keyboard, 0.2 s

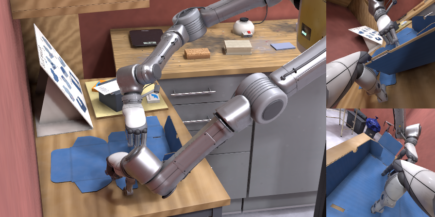R -81 895 1392, -1 100 -1, 14 0 -99, 65, tips 10 -5 134, 16 106 136, 7 47 80, -11 44 71. L -128 900 1217, -15 96 23, 49 28 -83, 27, tips 15 -20 122, 17 -79 123, 7 -47 80, -11 -43 71. Base. Camera 911, 0 47 88, 100 1 0

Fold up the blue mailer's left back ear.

R> x15 L> a1 w4 x12
